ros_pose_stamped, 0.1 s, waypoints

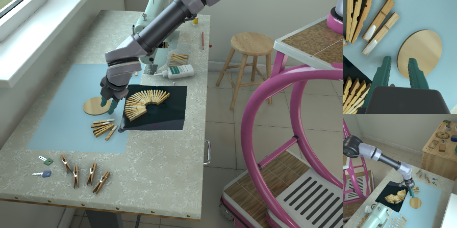R 609 643 26, 43 10 -90, 87 21 44, 26. Camera -143 963 687, 59 -47 -66, -62 -78 0
pose: {position: {x: 0.6085, y: 0.6433, z: 0.0256}, orientation: {x: 0.603, y: 0.765, z: 0.178, w: 0.141}}
gripper: {position: 0.0257}

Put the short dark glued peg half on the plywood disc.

pose: {position: {x: 0.6083, y: 0.6436, z: 0.0316}, orientation: {x: 0.609, y: 0.763, z: 0.176, w: 0.129}}
